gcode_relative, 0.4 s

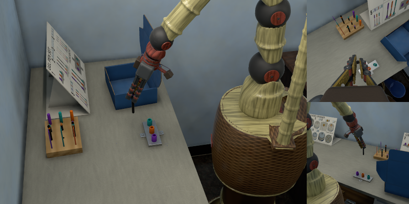R 520 49 242, 38 -6 -92, -24 -97 -4, 9. Base. Camera 367 1310 1193, 5 -79 -61, -100 -6 0

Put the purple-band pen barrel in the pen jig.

G91 G1 X-68.7 Y-5.4 Z-43.1 A-2.1 B-0.2 C-4.2 S0.0
